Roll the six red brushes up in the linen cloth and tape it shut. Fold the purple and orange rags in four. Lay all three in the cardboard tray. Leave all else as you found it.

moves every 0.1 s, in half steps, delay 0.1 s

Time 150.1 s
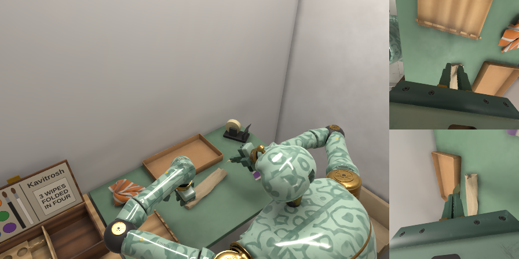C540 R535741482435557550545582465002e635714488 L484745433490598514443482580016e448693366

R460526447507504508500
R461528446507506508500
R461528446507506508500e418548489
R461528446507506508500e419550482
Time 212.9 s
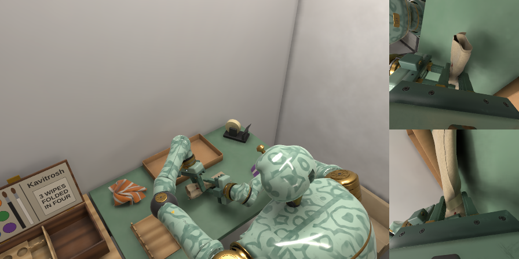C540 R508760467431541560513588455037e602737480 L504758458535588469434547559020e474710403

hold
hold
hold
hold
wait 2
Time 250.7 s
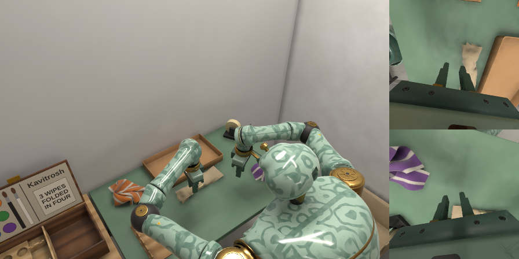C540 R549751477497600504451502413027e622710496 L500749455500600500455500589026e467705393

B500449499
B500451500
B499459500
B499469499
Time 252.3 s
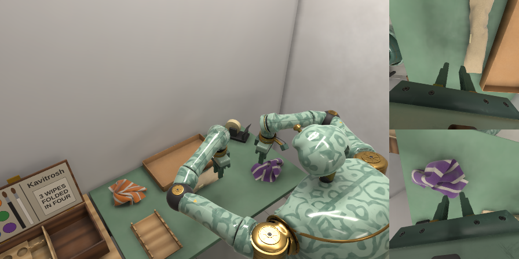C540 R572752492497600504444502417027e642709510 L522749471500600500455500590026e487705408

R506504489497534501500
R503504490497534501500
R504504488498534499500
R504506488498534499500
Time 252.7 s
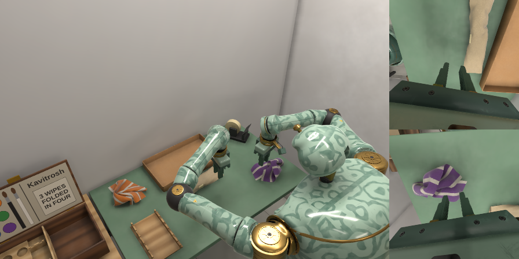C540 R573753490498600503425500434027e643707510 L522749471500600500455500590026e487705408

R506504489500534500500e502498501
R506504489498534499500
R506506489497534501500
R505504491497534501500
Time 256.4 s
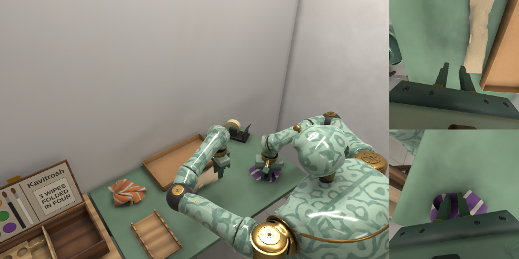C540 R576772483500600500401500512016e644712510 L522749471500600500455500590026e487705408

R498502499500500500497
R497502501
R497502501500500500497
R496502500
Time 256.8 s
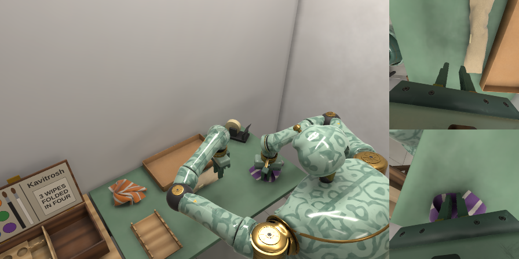C540 R576772483500600500401500512010e643712510 L522749471500600500455500590026e487705408

R496502498500500500497
R496502498
R496502498500500500497
R496502500
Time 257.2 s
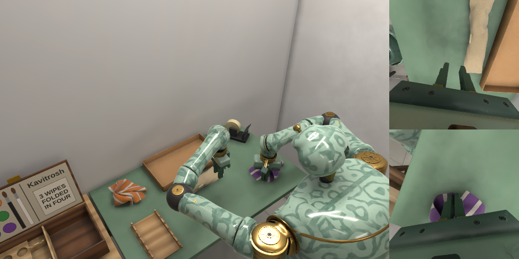C540 R575772483500600500401500512002e642712509 L522749471500600500455500590026e487705408

R497502501500498500505
R498502499
hold
R500502500500500500495
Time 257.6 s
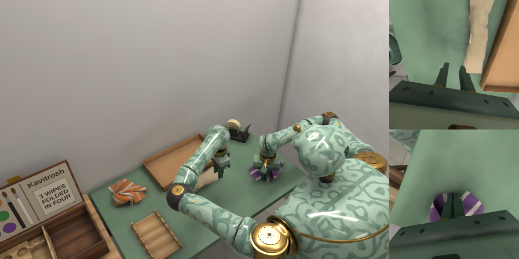C540 R575772483500600500401500511004e642712509 L522749471500600500455500590026e487705408

hold
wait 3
R498502499
hold
hold
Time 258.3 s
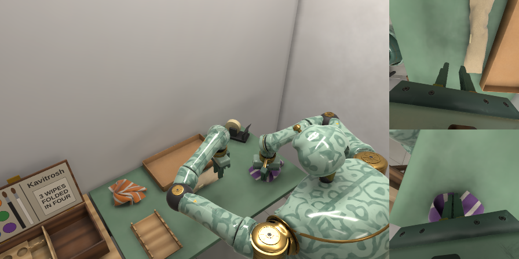C540 R574772484500600500401500511002e642712509 L522749471500600500455500590026e487705408

hold
R505492494500494500500
R512480490500488500500
R513472489500486500500
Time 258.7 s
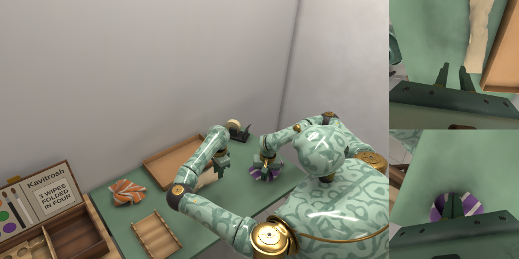C540 R575770483500600501400499507002e643711510 L522749471500600500455500590026e487705408

R514472490498486499500e511490501 L503498499
R517476493499480497500e511494501 L506500501
R518482496501474498500 L511502501500502500500
R520486497500468500500 L514504503
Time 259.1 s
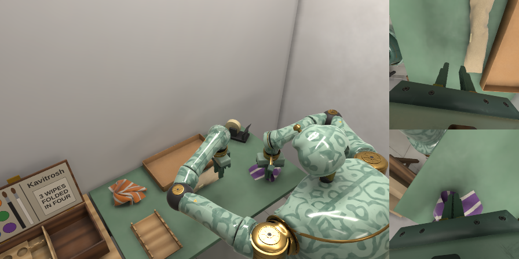C540 R579765481500600500400500492002e645709510 L523749471500600500456500590026e487705409

R524488497500466500500 L517504502500502500500
R526490498500466500500 L519504503500502500500
R523490499500466500500 L519502503500504500500
R523490499500464500500 L519502503
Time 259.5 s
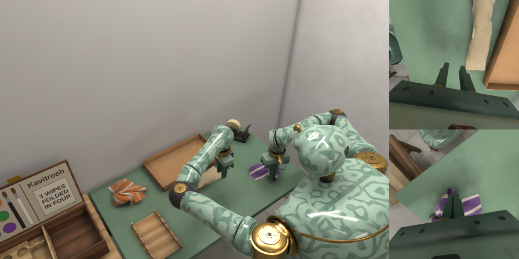C540 R584763481500600500406500467002e650709510 L527750472500600500458500591026e489705411

R523490499500464500500 L519504503500502500500
R524490501501466498500 L518504505500502500500
R523492503501466498500 L520504506500504500497
R522492505500464500500 L522504505
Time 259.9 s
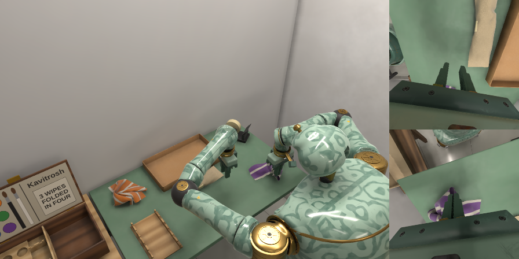C540 R589761481500600500418500443002e655709510 L531751473500600500460500592023e491706413

R521492507500464500500 L522504505
R520494508500466500500e522512496 L521502507500502500500
R519494510500466500500 L521504507
R521494511501464498500 L521504507
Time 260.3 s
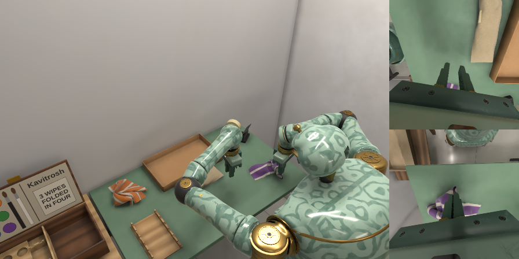C540 R593759483500600500436500423002e661711509 L536752475500600500461500592023e494706416

R520494513501464498500 L524504506
R518496514500466500500 L524504506500502500500
R518496514500466500500 L526504507
R519496515500464500500 L525504508
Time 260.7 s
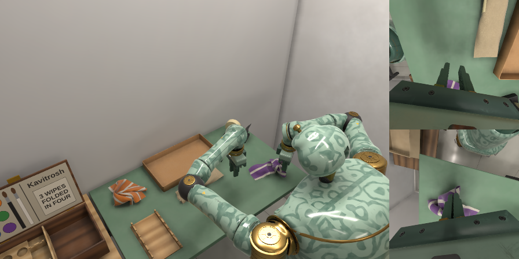C540 R597758487500600500459500409002e666712508 L541753477500600500462500592023e497706419

R518494516502464501500 L525504508500502500500
R518494514502466501500 L526504507
R518496514501466498500 L526504507
R519496515501466498500 L523504508
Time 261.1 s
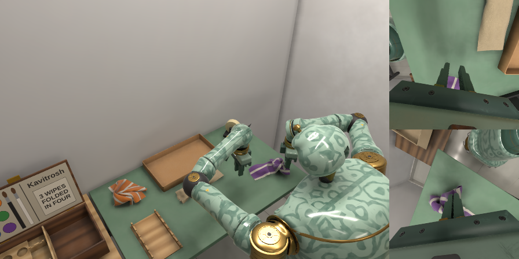C540 R601757490500600500485500401002e671712507 L547754478500600499463500593023e501707423

R518494514500468500500 L521504507503502499500
R511496508500480500500 L514502503
hold
L500498500500500500500
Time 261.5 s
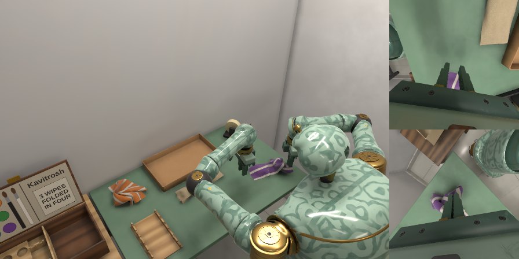C540 R604757492500600500500500400002e674713506 L549755479500600501464500593023e502707424

hold
R501500498500498500500 L504500500500500500503
L519508507500502500500
L533516515500506500500
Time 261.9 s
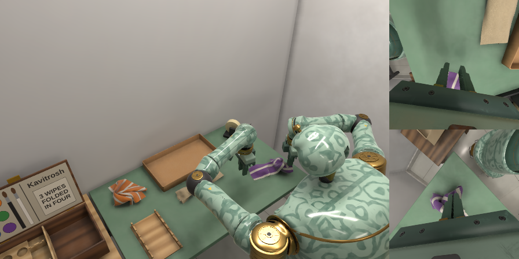C540 R604757492500600500501500400002e674713506 L551756480500600500464500593026e504708425

R500498500 L538518518500508500500e536522521
L540518519500508500500
L540518519500506500500
L538520518500506500500
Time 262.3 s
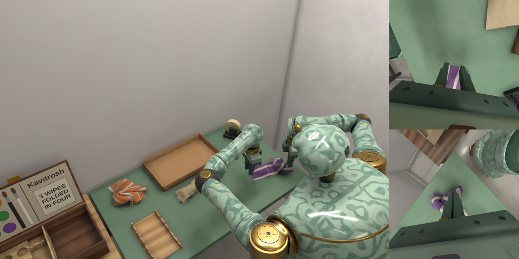C540 R604757492500600500501500400002e673713506 L560760485500600499469501595026e512712430

L529522513
L520522508502502501500
L514524503
L511524501
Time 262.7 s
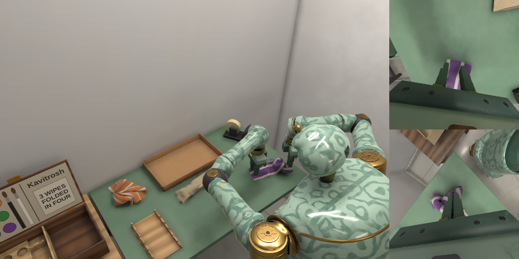C540 R604757492500600500501500400002e673713506 L565765487500600500471500596026e517715432

L506514501
hold
hold
hold
L500508500
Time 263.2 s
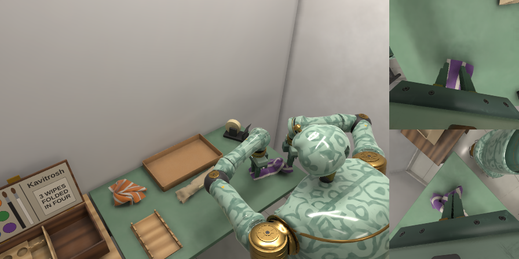C540 R604757492500600500501500400002e674713506 L565767487500600500471500596026e518716432

L502516501
L502520501
L503518499
L501514498
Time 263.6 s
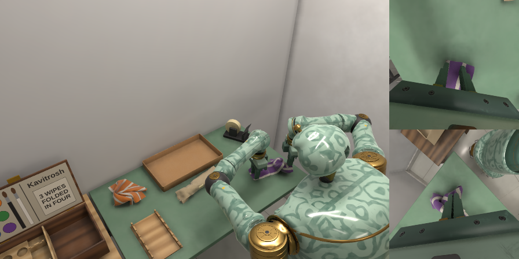C540 R604757492500600500501500400002e674713506 L566771487500600500471500596026e519719432

L501508498
L500504500
hold
hold
L500504500500500500496
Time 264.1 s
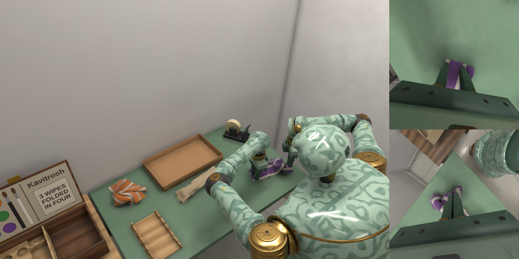C540 R604757492500600500501500400002e674713506 L566772487500600500471500596026e519719432

L499504502500500500490
L498504504498500499496
L498504504498500499497
L498504504
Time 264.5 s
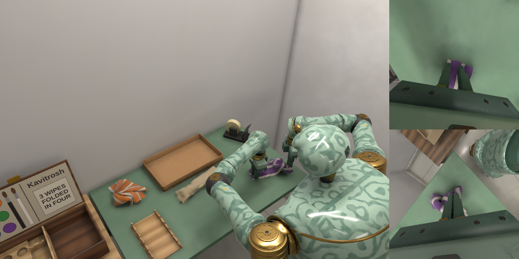C540 R604757492500600500501500400002e674713506 L566772488500600500472500596014e519720432

L498504504500500500496
hold
L499504502499500502497
L498504504
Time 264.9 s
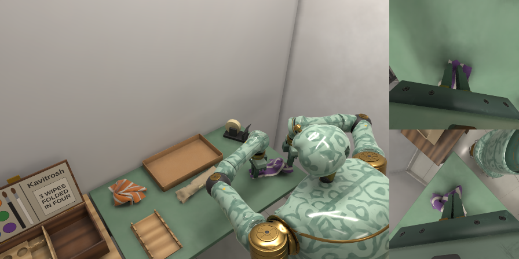C540 R604757492500600500501500400002e674713506 L565772489500600500472500596005e520719432

L498504504500500500497
L498504504
L496504503500500500505
hold
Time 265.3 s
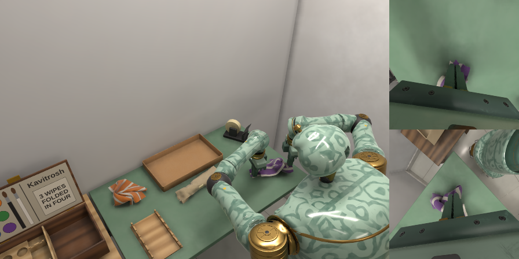C540 R604757492500600500501500400002e674713506 L565772490500600500472500596004e520719432

hold
L497504501500500500495
hold
hold
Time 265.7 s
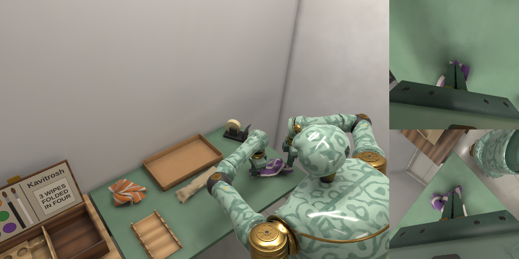C540 R604757492500600500501500400002e674713506 L565772490500600500472500596002e520720432

hold
hold
L499504502
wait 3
R498494504500490500500 L493490492499496502500
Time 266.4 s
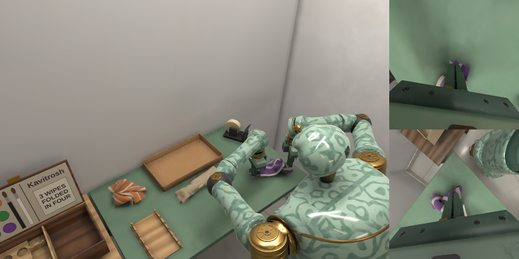C540 R604757492500600500501500400002e674713506 L565772490500600500472500596002e520720432

R495488506500482500500 L489474483499490502500
R495486506500478500500e490504502 L488464480500490500500
R493484505502478501500 L489462478500490500500
R490478506504478502500 L487458477502490501500
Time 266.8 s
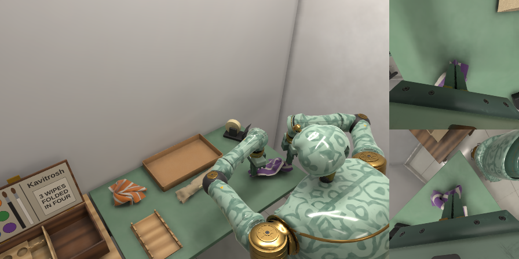C540 R602754494500600500516500401002e672713506 L563765486500600501465499594002e515715431

R486470506505478503500 L484450474504488502500
R484464505505478503500 L480446469505488503500
R483462502507478504500 L478442468504488505500
R481460501509478505500 L480442469504488505500
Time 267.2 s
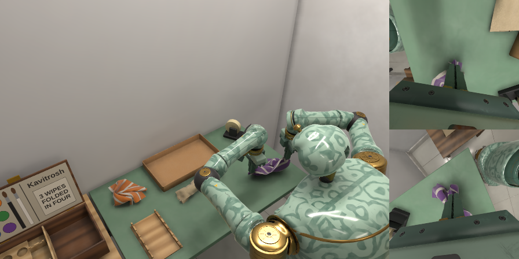C540 R599747495497600504532505405002e669710507 L558754480497600505457494590002e507705427

R480460503510478503500 L480440469507488504500e472456481
R482458504508478502500 L482440470507488504500
R483456502507480504500 L481440472507488504500
R484452501507484504500 L484438478506490505500
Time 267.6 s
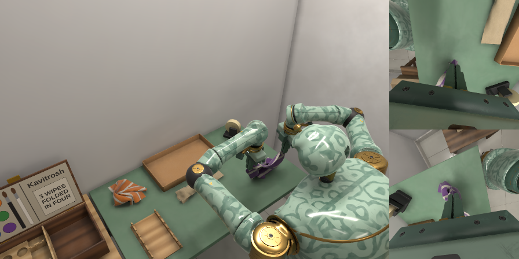C540 R595738496494599510547511412002e665705509 L554741474494599510449488585002e501695423

R484446501509490505500 L487434482506494505500
R485442499509492505500 L488434485507496504500
R486440497509492505500 L488434485507496504500
R485440499509494505500 L490434486507496504500
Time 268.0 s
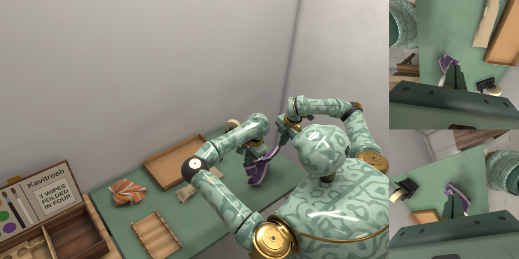C540 R591725496489598515552519417002e661696509 L551727471490598515447482582002e499683418

R487440500509494505500e491446495 L490432488509494505500e499454479
R487440500507492504500e495444493 L490432488508494506500e502456479
R488444498507494504500e495454493 L490438488506496505500
R492464498505496503500 L493460492
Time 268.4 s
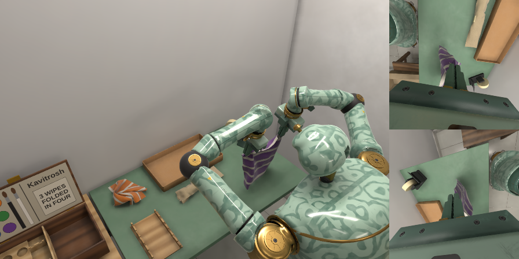C540 R588712496486597520556525421002e659685508 L549713468485597520444475579002e500673414

L497486496502498501500
hold
hold
hold
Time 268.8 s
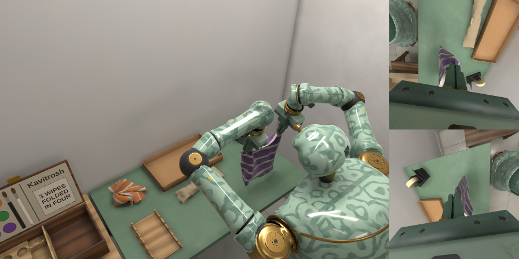C540 R587711496485597521556526421002e659684508 L548711468485597521444474579002e500671413

hold
hold
hold
hold
